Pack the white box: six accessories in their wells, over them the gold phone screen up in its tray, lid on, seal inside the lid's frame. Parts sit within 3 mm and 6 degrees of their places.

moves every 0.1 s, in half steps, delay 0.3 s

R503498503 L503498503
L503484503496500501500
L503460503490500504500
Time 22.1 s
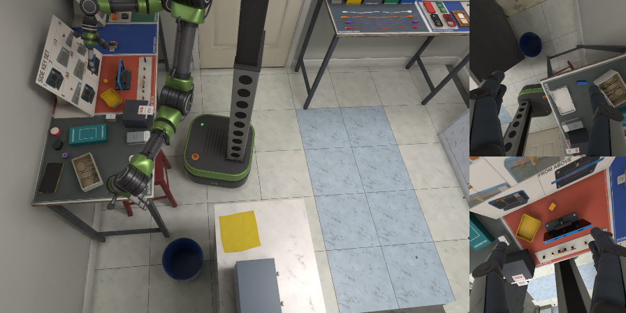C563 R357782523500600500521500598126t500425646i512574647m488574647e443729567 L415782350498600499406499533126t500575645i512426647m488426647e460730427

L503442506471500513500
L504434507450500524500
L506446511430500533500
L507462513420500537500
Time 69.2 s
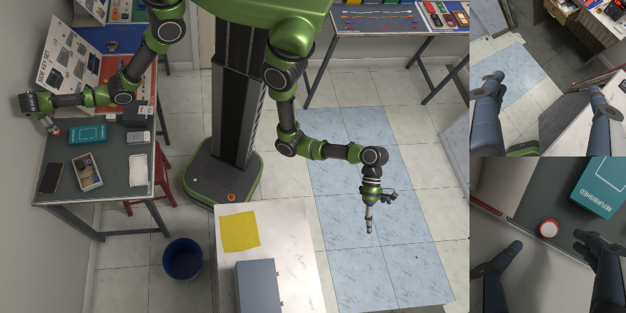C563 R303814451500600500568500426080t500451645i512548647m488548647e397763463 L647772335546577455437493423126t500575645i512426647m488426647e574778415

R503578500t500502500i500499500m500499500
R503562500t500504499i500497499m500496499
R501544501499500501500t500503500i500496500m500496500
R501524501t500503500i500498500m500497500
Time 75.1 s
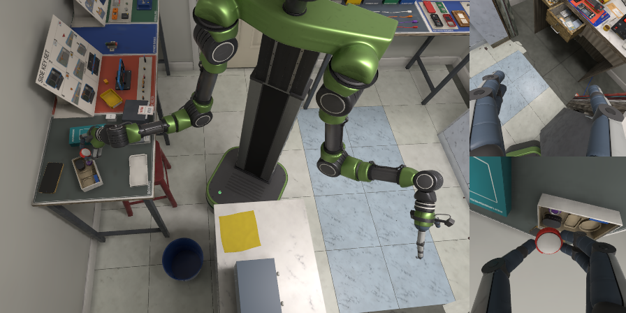C563 R355808412439576479559527424036t500474645i512528646m488526646e475780450 L689772314546577455437493423126t500575645i512426647m488426647e614778394

hold
hold
hold
R497494486501504484500
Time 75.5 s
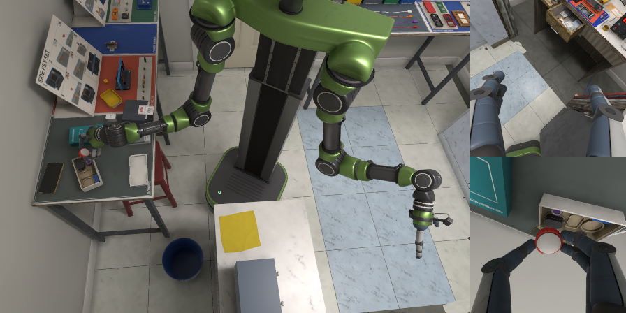C563 R354808412439576479559527424036t500474645i512528646m488526646e475780450 L688772314546577455437493423126t500575645i512426647m488426647e614778394

R495486465504510467500
R493482435507518443500
R493488412511524425500
R491498403515528418500
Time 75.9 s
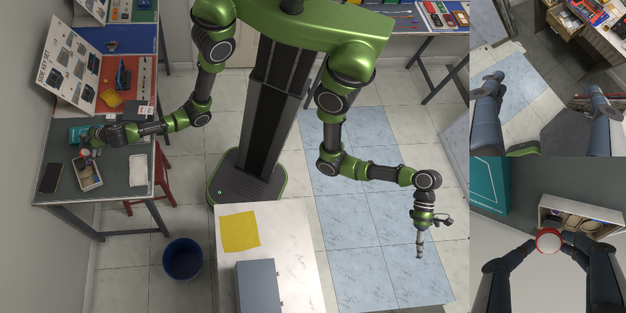C563 R354808411441578480559525424036t500474645i512528646m488526646e472780448 L688772314546577455437493423126t500575645i512426647m488426647e614778394

R492506401520530416500
R496516418518526429500
R499528438516520446500
R502534466511512466500
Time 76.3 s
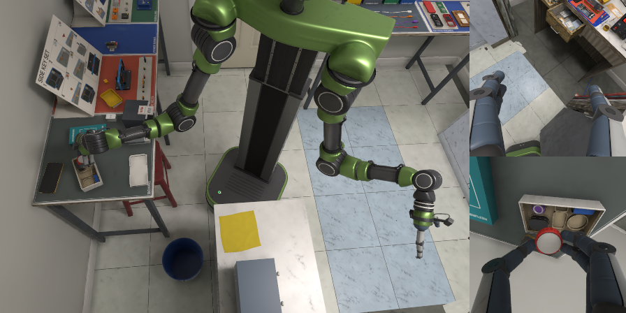C563 R353808401466593489557511418036t500474645i512528646m488526646e455772437 L688772314546577455437493423126t500575645i512426647m488426647e614778394

R504530484504508482500
R504520496
R501512499
hold
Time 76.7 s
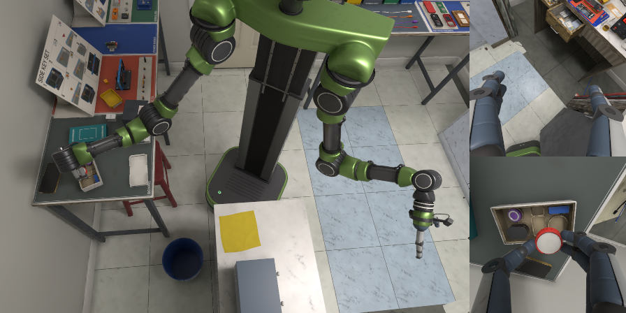C563 R353812390497600499548501412036t500474645i512528646m488526646e436755422 L688772314546577455437493423126t500575645i512426647m488426647e614778394

hold
hold
hold
R500502503
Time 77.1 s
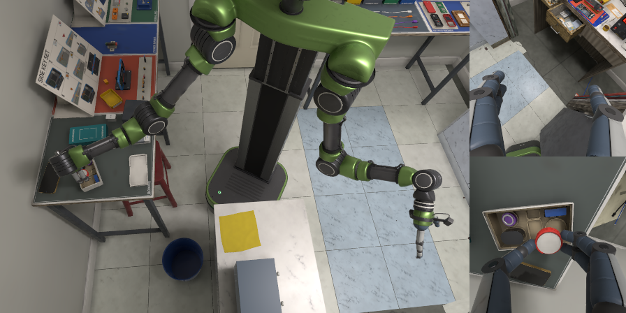C563 R353815389500600500547500412036t500474645i512528646m488526646e434752421 L688772314546577455437493423126t500575645i512426647m488426647e614778394

R500520503500498500500
R500542503
R500554503
R500554503
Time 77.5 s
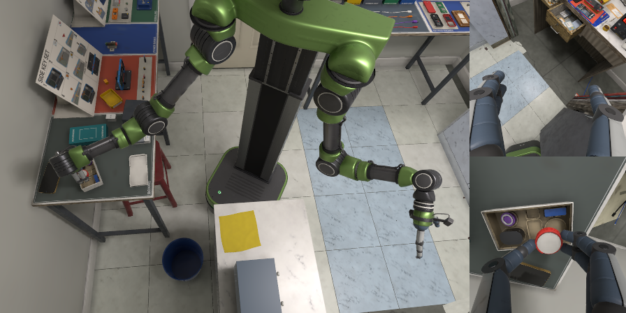C563 R353815389500600500547500412036t500474645i512528646m488526646e433752421 L688772314546577455437493423126t500575645i512426647m488426647e614778394

R500542503
R501528501
R501516501
hold
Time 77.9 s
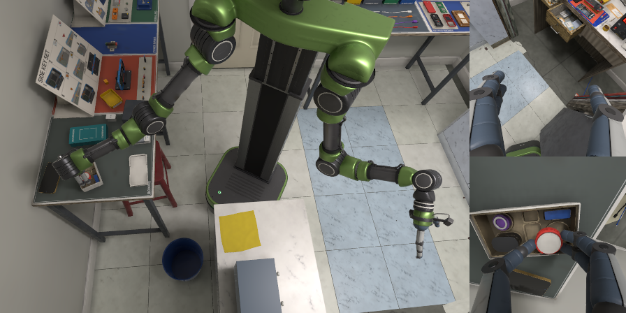C563 R353823389500600500547500412036t500474645i512528646m488526646e432751420 L688772314546577455437493423126t500575645i512426647m488426647e614778394

hold
hold
hold
R500498503499500499500t500504499i500497500m500496499
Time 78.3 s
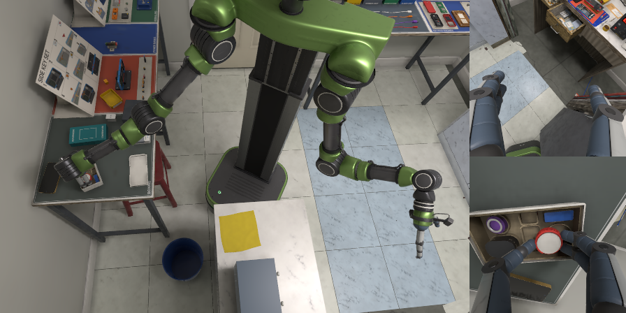C563 R353826389500600500548500412036t500474645i512528646m488526646e432749420 L688772314546577455437493423126t500575645i512426647m488426647e614778394

R500496503493500496500t500501500i500500501m500499500
R499492507477500486500t500498500i500502500m500502500
R497488511459500477500t500497500i500503500m500503500
R495484514441500469500i500502499
R495482514434500465500
R496484507447500474500t500498500i500499500
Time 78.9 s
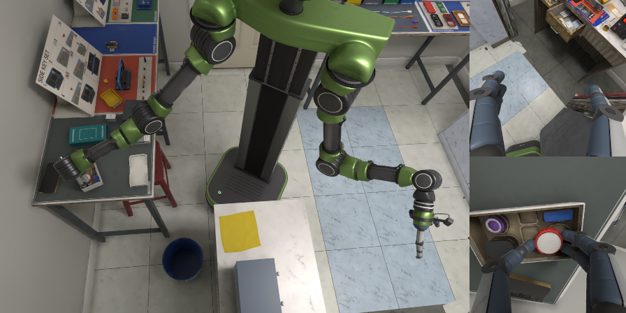C563 R353825389504600494547493412039t500472645i512529647m488528646e431750422 L688772314546577455437493423126t500575645i512426647m488426647e614778394

R501488499i500499500
R505494491484500493500i500500501m500501500
R510498484
R511498483
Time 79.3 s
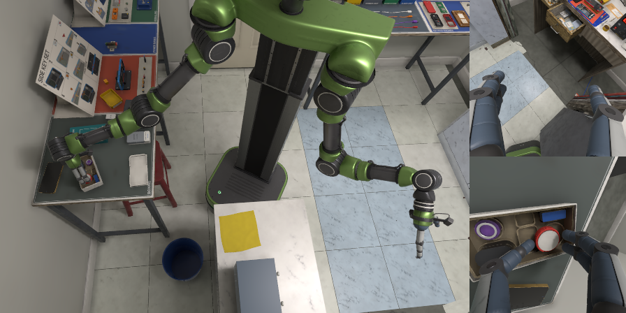C563 R353823390519592465543460419043t500470645i512530646m488530646e427751430 L688772314546576455437493423126t500575645i512426647m488426647e614778394

R511500483
R511500486
R510500487
R508502491t500499500
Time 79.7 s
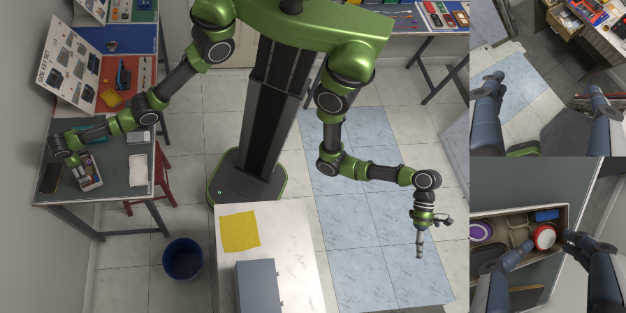C563 R354823388521590462543456421044t500469645i512531647m488530646e428751430 L688772314546577455437493423126t500575645i512426647m488426647e614778394

R504504496
hold
R501498501
R499480504504500501500
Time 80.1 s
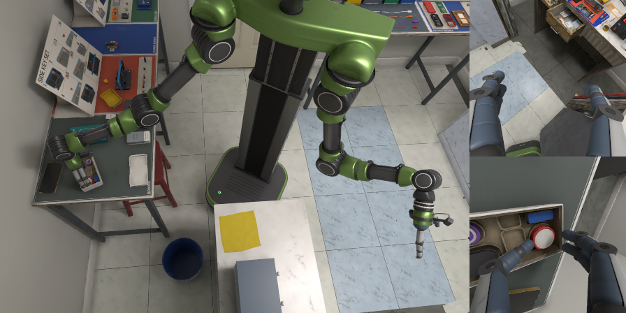C563 R355823386521590461543456421045t500469645i512531647m488530646e428751429 L688772314546577455437493423126t500575645i512426647m488426647e614778394

R499462507506500503500
R499448507507500504500
R500446506
R501458504504500501500
